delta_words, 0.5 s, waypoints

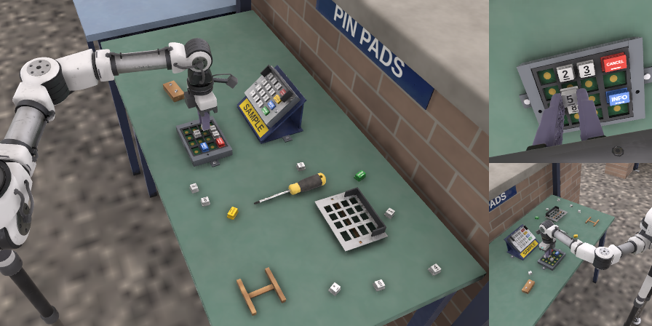R -107 853 947, 1 100 0, 40 0 -92, 17. Base. Camera 913, 1 73 68, 100 -1 0

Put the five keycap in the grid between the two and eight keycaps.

R left 1 down 22 tipaway 0 close 6 B500500500
